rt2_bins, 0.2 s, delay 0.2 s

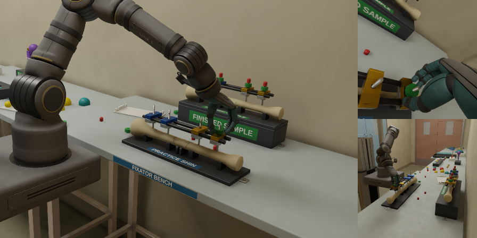R 376 -334 118, 0 0 -100, 86 -52 0, 29, tips 14 19 105, 20 63 105, 5 57 106. Base. Camera -392 -775 423, 76 57 -31, 62 -78 7

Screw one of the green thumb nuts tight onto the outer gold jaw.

0 128 128 128 128 129 129 177 128 130 128 128 127 128 128 127 128 128 128 128
